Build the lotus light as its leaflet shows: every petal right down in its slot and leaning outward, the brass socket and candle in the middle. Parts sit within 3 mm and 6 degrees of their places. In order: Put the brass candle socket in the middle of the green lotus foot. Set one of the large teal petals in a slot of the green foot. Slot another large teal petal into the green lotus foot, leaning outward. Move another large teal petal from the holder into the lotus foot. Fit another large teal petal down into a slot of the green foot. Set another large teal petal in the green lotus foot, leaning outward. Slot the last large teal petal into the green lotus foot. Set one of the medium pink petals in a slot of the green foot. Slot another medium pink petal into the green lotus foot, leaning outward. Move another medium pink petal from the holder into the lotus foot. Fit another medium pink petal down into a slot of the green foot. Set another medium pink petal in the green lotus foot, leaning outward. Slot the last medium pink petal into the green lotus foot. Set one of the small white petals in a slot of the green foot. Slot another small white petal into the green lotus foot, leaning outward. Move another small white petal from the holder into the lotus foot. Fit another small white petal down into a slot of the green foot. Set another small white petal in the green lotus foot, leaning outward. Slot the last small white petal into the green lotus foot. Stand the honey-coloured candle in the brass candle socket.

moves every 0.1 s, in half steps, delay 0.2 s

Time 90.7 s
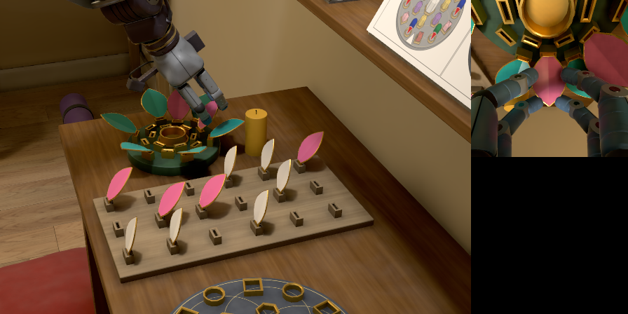C532 R489650535545587521458500591025t519480646i518521647m482514646r482484646e411553453

hold
hold
hold
hold
R498496498
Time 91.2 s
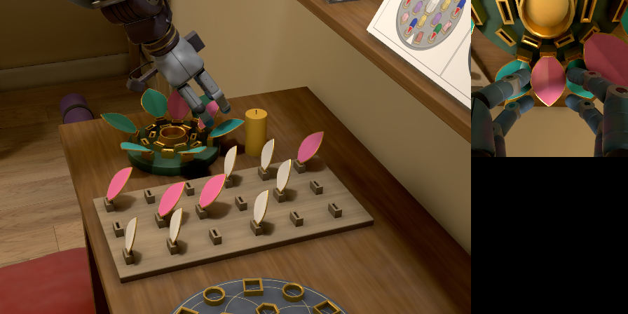C532 R489650535545587521458500591042t518471646i518528647m482528647r482472646e411553453

R494488497
R490478495
R485470491
R493466487
R508468481
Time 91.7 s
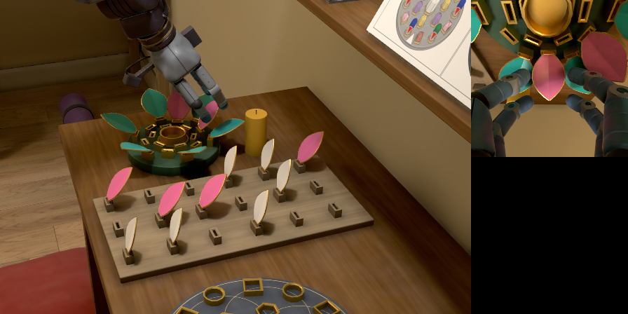C532 R488647535545587521458500591042t518471646i518529647m482529647r482471646e409552452

R532476473502502500500
R555476463502504498500
R574476453502504496500
R586478450503506492500
R584480452503506490500
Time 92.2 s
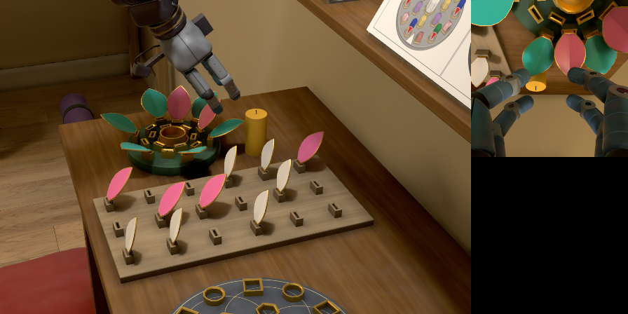C532 R495639528547586521459500591042t518471646i518529647m482529647r482471646e409548447

R571484462501504492500
R552486471499504494500
R534490481
R519494490
hold
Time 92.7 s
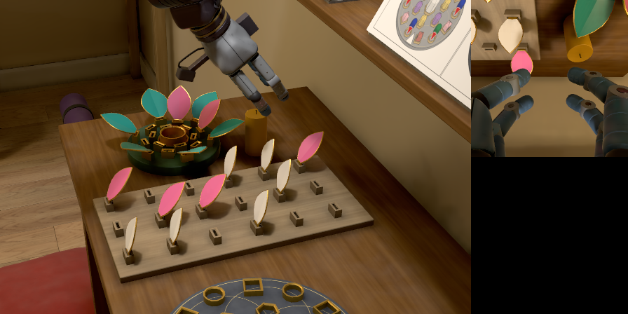C532 R514635518553583520463501593042t518471646i518529647m482529647r482471646e416549443

hold
hold
R498500498 B500499500
R492500497 B500497500
R488500495 B500494500
R482500496 B500491500
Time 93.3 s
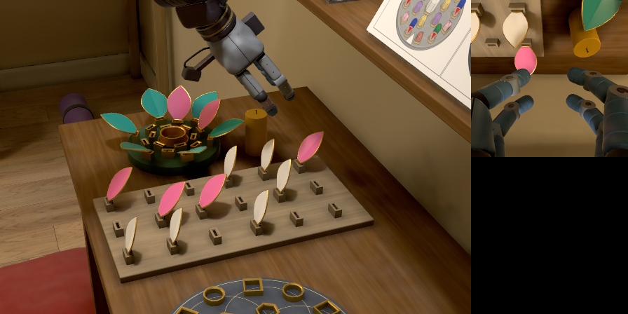C532 R515635517553582520463501593042t518471646i518529647m482529647r482471646e417550442

R479500494 B500488500
R475500492 B500486500
R473500490 B500486500
R473500490 B500486500
R475500492 B500487500
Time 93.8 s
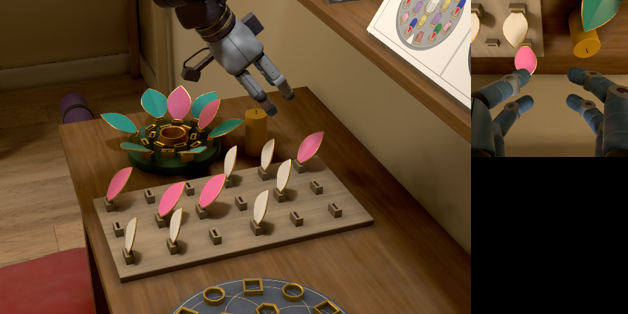C532 R515635517553582520463501593042t518471646i518529647m482529647r482471646e419547442

R479502494 B499489500
R484500495 B499491500
R490500497 B500494500
hold
hold
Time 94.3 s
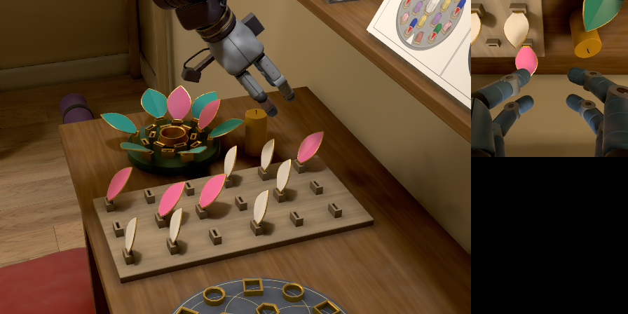C532 R515634517553582520463501593042t518471646i518529647m482529647r482471646e421544442

hold
hold
R507504493
R515508487502502498500
R528514473
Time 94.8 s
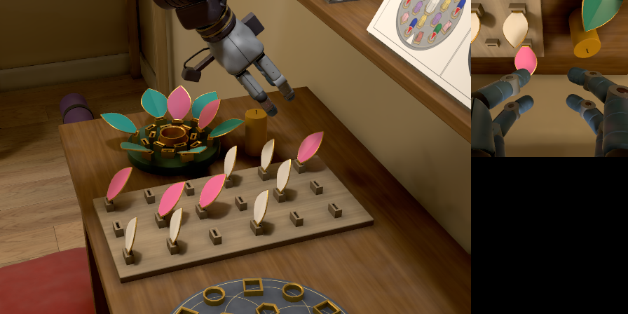C532 R515635517553582520463501593042t518471646i518529647m482529647r482471646e421544442

R535518465502504496500
R539522466
R532526477502502498500
R525524488
R516518497
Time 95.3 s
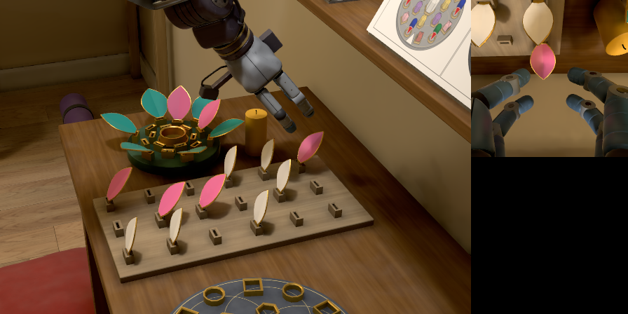C532 R524639510555581520465500594042t518471646i518529647m482529647r482471646e425545440

R506512499
R502504500
hold
hold
R506510503498500502500
R512520505497500506500
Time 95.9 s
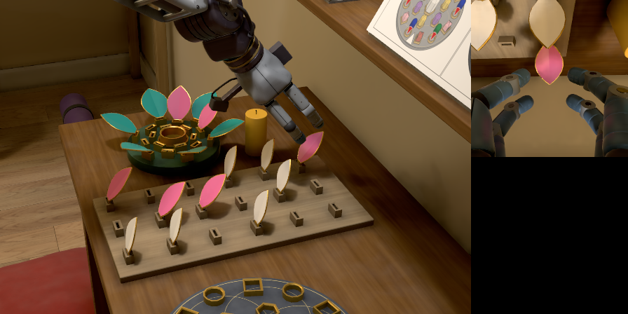C532 R527643509556581520466500594042t518471646i518529647m482529647r482471646e428547441

R521534508495500512500
R527542510495500516500
R523538508495500512500
R514526505497500506500
hold
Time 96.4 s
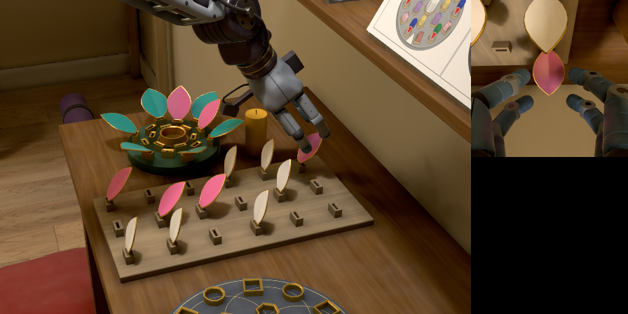C532 R530649510549585517466500594042t518471646i518529647m482529647r482471646e434552445

R502506500
hold
hold
Rt500503500i500497500m500496500r500503500
Rt500506500i500493500m500493500r500506500
Rt500509500i500490500m500490500r500510500
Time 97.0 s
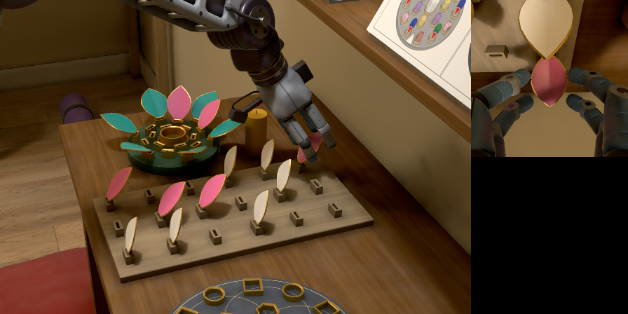C532 R532653511547587516466501594042t518471646i518529647m482529647r482471646e437555447

Rt500511500i500489500m500489500r500511500
Rt500510500i500501500m500494500r500506500
Rt500499500m500495499r500505500
Rt500502499i500495499r500502500
Rt500505498i500489498m500493498r500506498
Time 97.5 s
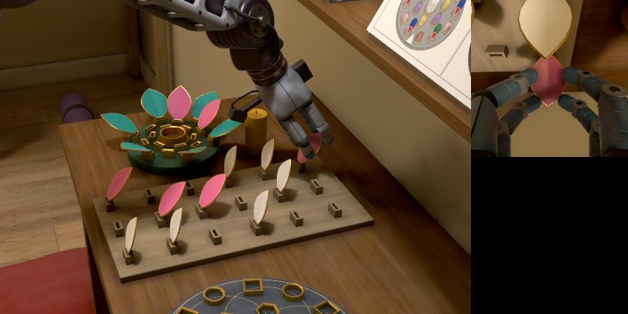C532 R532652511546587516466501594026t518480647i518522647m482517647r482482646e437555446

R500498500502500498500m500494498
R498492500501500494500
R496484498503500490500i500491497
R494478499505500486500t500505499i500492498m500497499r500503499
R488472499507502487500t500504499i500493498m500498499r500502499
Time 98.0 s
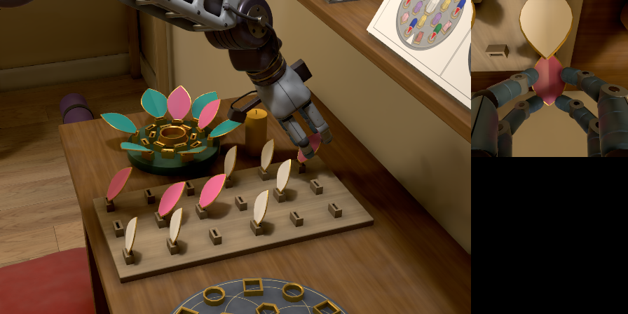C532 R532652511548586517466501594024t519481647i518521647m482514646r482485646e436554446

R482466504505508493500
R473462510504518502500
R456460520503532508500
R436460524503546510500
R418462523503556512500
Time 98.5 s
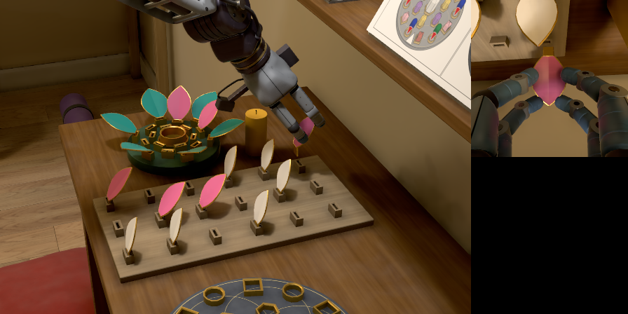C532 R528644511555582517472499596024t519481647i518521647m482514646r482484646e430549444

R405472518501562512500t500505498i500492497m500497499r500503499
R397486515497564508500r500504499
R399502515494562505500i500491497m500496499
R409516516492560501500
R427528516492550499500
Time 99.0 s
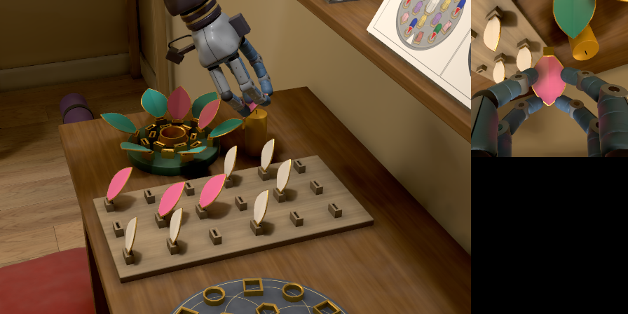C532 R506636516550586491521497598024t519480647i518521647m482513646r482484646e420548450

R447538515494536499500
R467538509496522498500
R484532503496512498500t500504498i500493498m500499499r500502499
R494520503
R500510500t500504499
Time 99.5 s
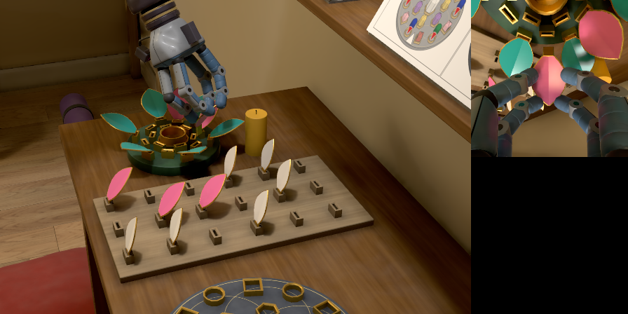C532 R488642518544584468557501582025t519480647i518521647m482513646r482485646e416553462

hold
hold
R500500500
R500500500500500502500
R500500500502498504500
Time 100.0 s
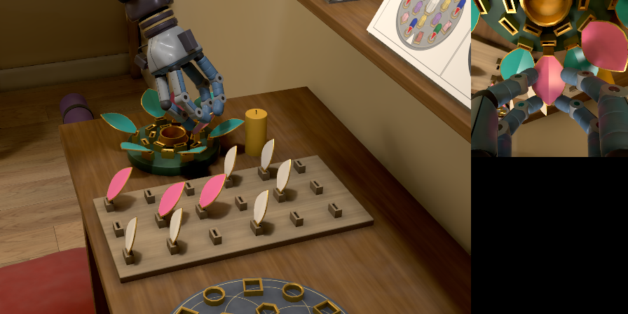C532 R488645518543584467559502581025t519480647i518521647m482514645r482484646e417555463

R502502500502498504500
R502502500502498504500
R500504502502498504500
R500506500
R500514500
